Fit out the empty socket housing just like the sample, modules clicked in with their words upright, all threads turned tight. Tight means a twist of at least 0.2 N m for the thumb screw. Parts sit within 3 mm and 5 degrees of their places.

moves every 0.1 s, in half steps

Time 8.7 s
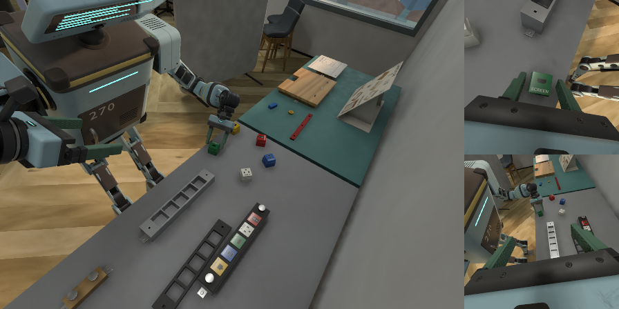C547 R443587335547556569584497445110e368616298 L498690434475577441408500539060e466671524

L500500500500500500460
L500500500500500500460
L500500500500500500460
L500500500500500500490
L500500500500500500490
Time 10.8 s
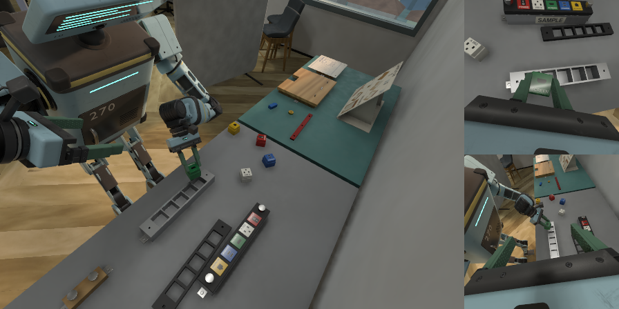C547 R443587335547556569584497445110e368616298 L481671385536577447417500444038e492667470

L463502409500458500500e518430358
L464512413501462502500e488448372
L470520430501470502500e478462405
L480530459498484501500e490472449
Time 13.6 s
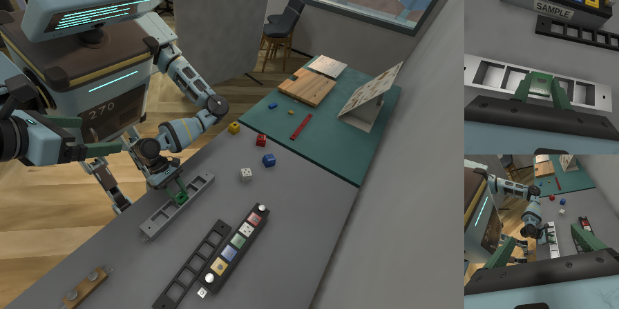C547 R442587336547556569584497445110e368616298 L473689364553576462441501419038e497645440

L497526500e503494498
L497512500504502505500e508478491
L497504500502502503500e508474491
L497496500e507476492
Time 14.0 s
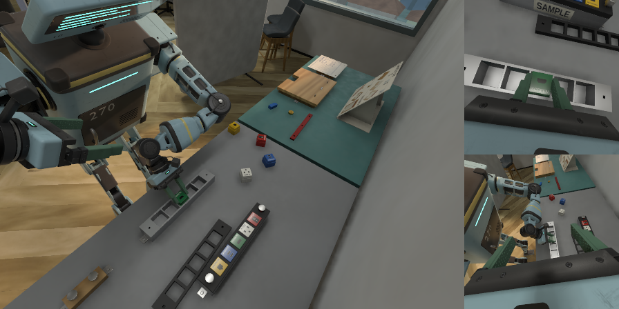C547 R443587335547556569584497445110e368616298 L473689364553576462441501419038e498641438

Le503484495
hold
hold
hold
L497496500500500500522
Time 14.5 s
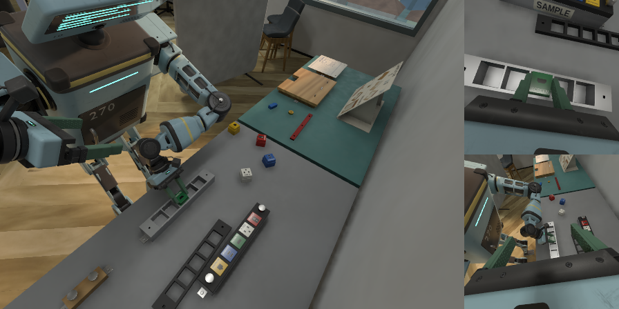C547 R443587335547556569584497445110e368616298 L473689364552577462441501419038e499639438

hold
hold
hold
hold
hold
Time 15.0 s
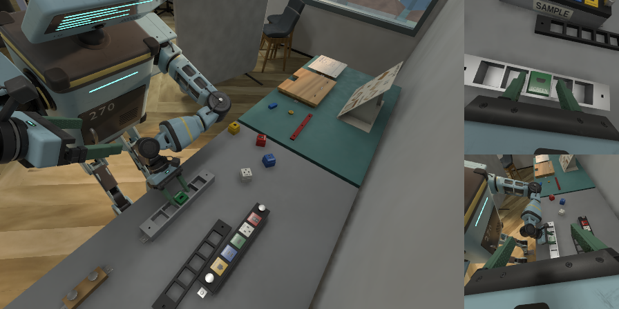C547 R443587335547556569584497445110e368616298 L472688364552577462441501419060e499639438

hold
L501478504e510474497
L507456515e522448495
L522454544501490502500e533430509
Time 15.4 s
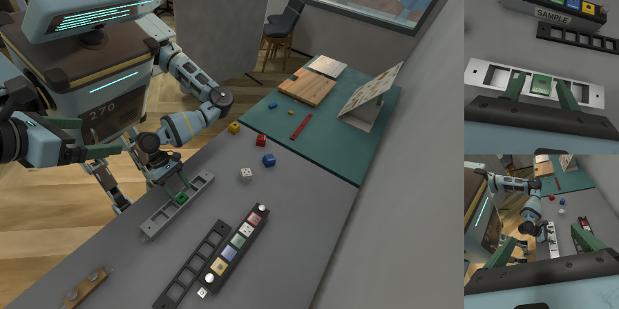C547 R443587335547556569584497445110e368616298 L474682366552577463441501419060e501633437

L538470577502476503500e541424526
L550480598502466503500e541414536
L554494610504462505500e539432549
L557494613502458506500e536444558
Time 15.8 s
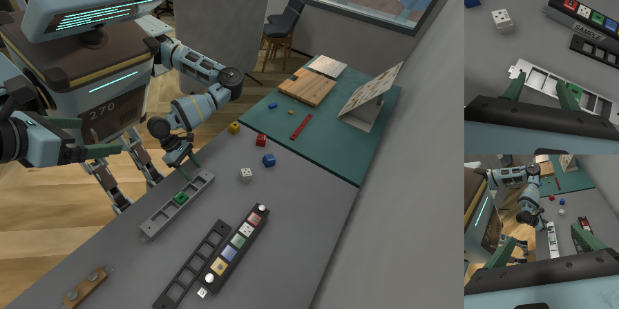C547 R443587335547556569584497445110e368616298 L484678388557579478464500407060e510617445

L555498614503452508500e534464568
L557496616503448508500e531484580
L555496617501448507500e528498596
L552498617501448507500e524502604
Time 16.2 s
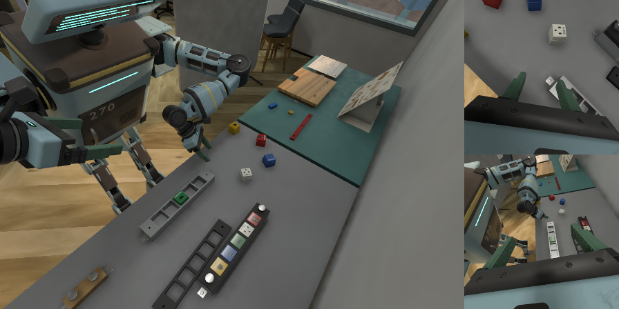C547 R443587335547556569584497445110e368616298 L496677413557582500500500400060e517612463

L554496616501446507500e516498610
L552496614501446507500e508496613
L550496614498448507500e499494621
L548496612498452507500e489494624
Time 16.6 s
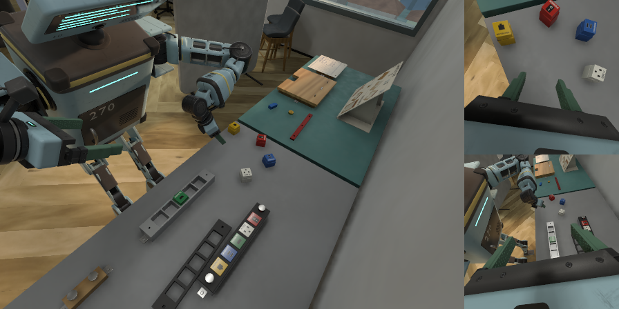C547 R443587335547556569584497445110e368616298 L507676438548585520539500408060e518611488

L550494611499454506500e480490626
L550496611498456504500e468490620
L547498608498460504500e460492616
L544506598498466504500e456498602
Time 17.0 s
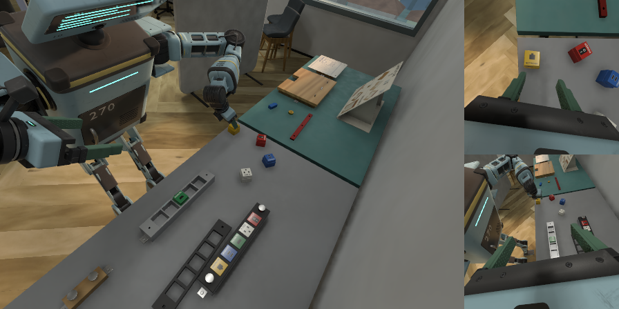C547 R443587335547556569584497445110e368616298 L517676462536588532566500425060e512609515

L539516584498474501500e458502579
L529524559500484500500e471502551
L516528536500494500500e483504526
L508518517
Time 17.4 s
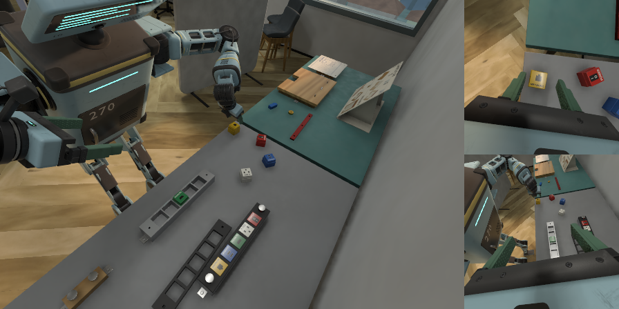C547 R443587335547556569584497445110e368616298 L523680473532588535573500432060e505610528

hold
hold
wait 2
L500518500500498500500
L498534501
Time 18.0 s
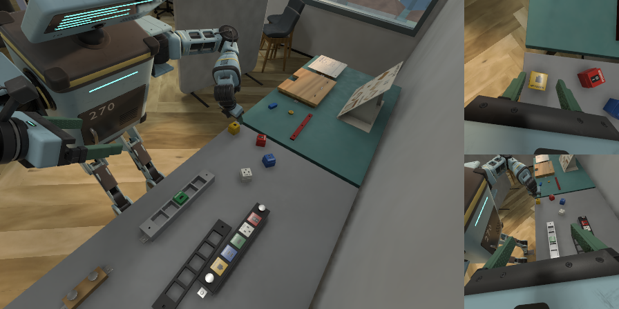C547 R443587335547556569584497445110e368616298 L523682474532588535574500432060e505610528

L498540501500498500500
L498536501
L498530501
L500522500
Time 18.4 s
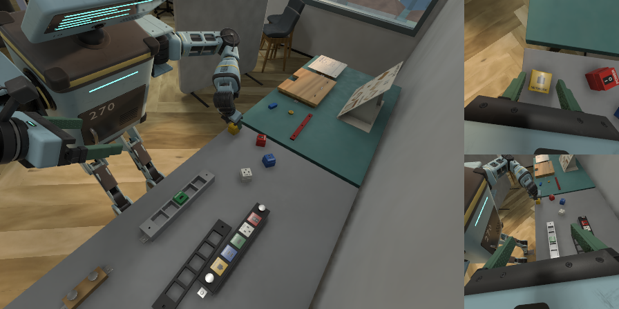C547 R443587335547556569584497445110e368616298 L522690474532588535574500433060e506613526

L500510500
hold
hold
L500500500500500500460
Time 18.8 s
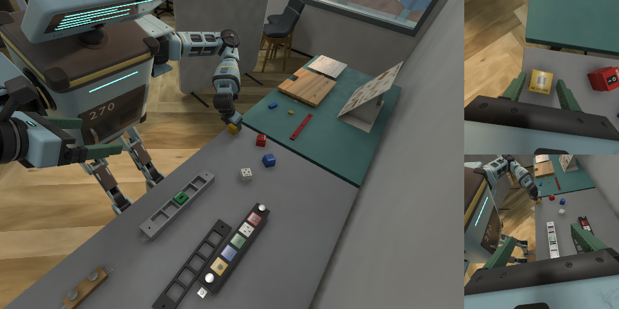C547 R443587335547556569584497445110e368616298 L522692474532588535574500433060e506613526

L500500500500500500460
L500500500500500500460
L500500500500500500460
hold
hold
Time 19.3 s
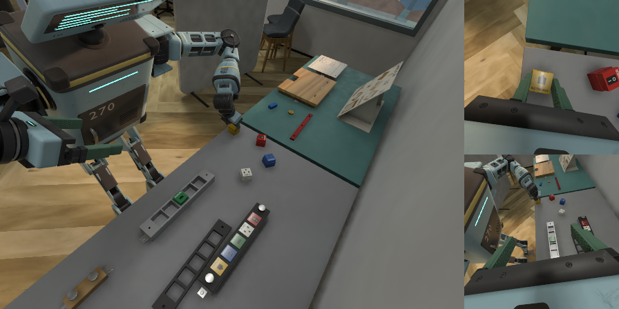C547 R443587335547556569584497445110e368616298 L522692474532588535574500433038e506613526

L500486500
L500460500
L497432490500506500500
L486416473501516502500
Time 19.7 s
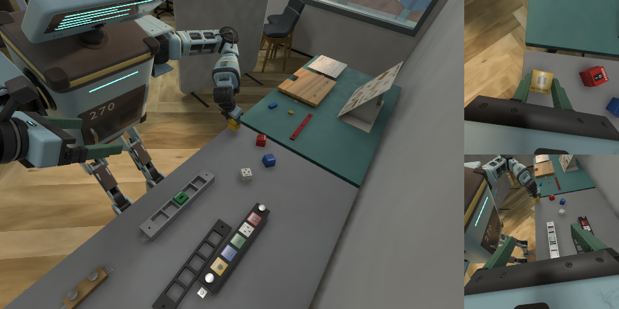C547 R443587335547556569584497445110e368616298 L522681472533588534572500430038e505611527

L474424444501524502500e521476468
L457456411500528500500e543484425
L448482390500532500500e552496392
L443496384500534500500e548500375
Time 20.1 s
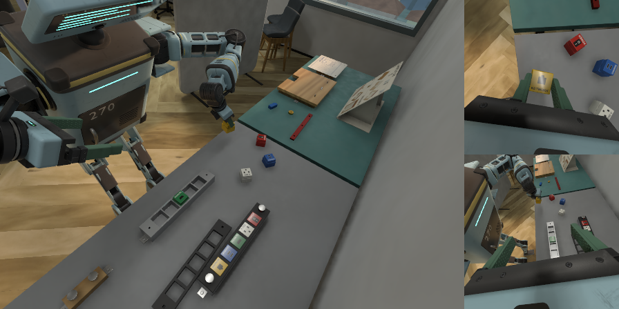C547 R443587335547556569584497445110e368616298 L512672452539588526554501416038e512608513

L443500384500536500500
L441502384500538500500
L441502381498542501500e515506371
L442500382498542501500e503500375
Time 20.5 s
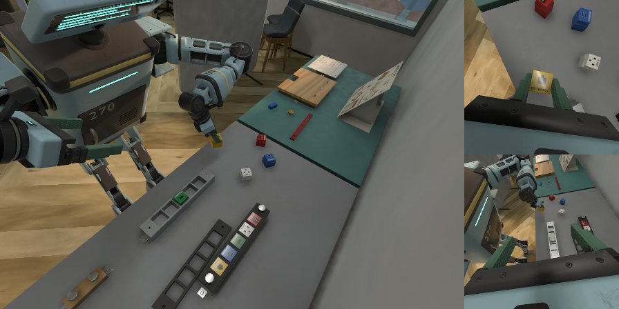C547 R443587335547556569584497445110e368616298 L500672427545588513527501404038e519609484

L444500384498542501500e493498378
L441500384500542500500
L441500384500542500500
L441500384498542501500
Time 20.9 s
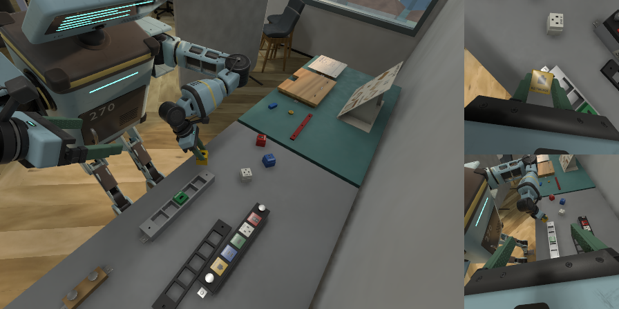C547 R443587335547556569584497445110e369616298 L487673401547588499496501400038e516610458

L441500384498542501500e464496406
L439498382497542500500e458492408
L439498382497540500500e454496414
L441502384498538501500e453502422
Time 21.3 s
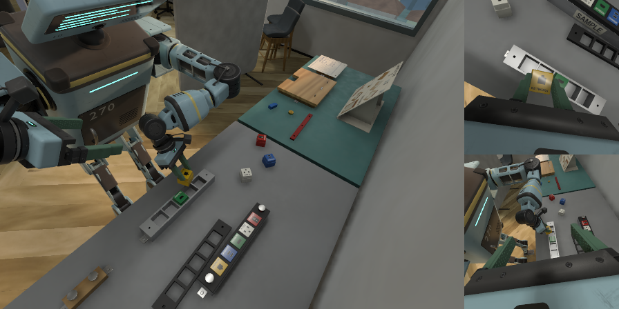C547 R443587335547556569584497445110e368616298 L474673376544588484466501406038e506609437

L442500385500536500500e446500425
L442498385500532500500e440500428
L443504390498528501500e438506435
L448514403498524501500e442514444
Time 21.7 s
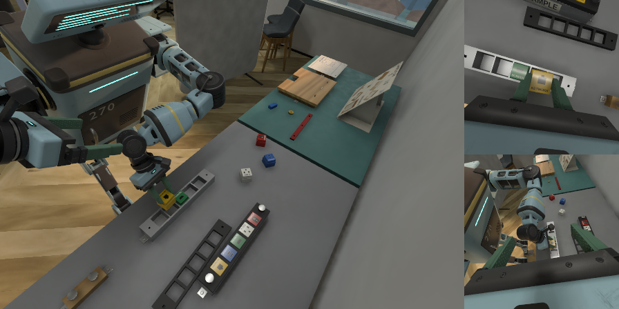C547 R443587335547556569584497445110e368616298 L461673351539588475445501416038e493610421

L464524429497518500500e453516461
L484536464
L498530488
L503518498
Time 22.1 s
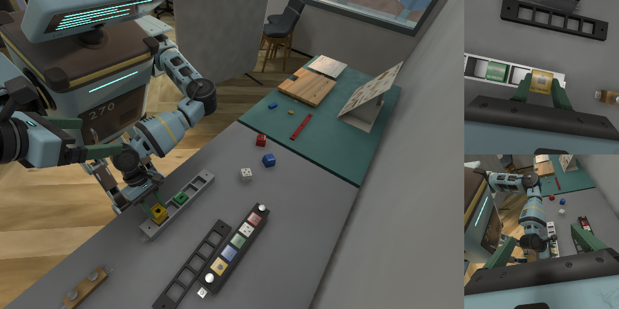C547 R443587335547556569584497445110e368616298 L457680344538588472441500420038e486614416

L502502499500500500500
hold
L501500502
hold
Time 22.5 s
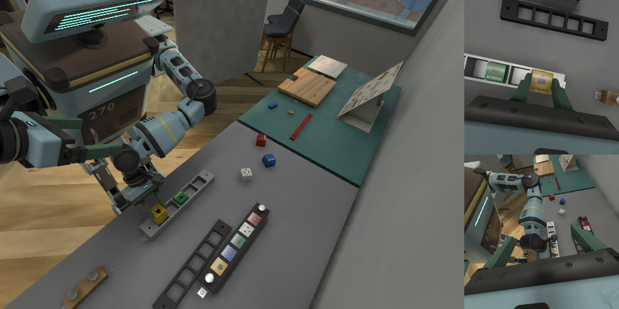C547 R443587335547556569584497445110e368616298 L458679344538588472440500420038e486614416

hold
L501500502
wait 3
L502504499
L502508499
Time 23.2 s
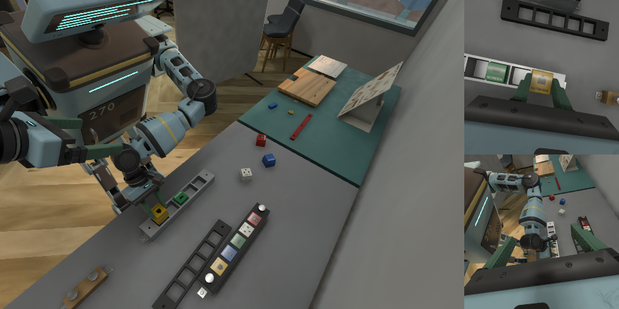C547 R443587335547556569584497445110e368616298 L458680344538588472441500420038e486614416

L502512499
L500512500
L500514500
L500514500
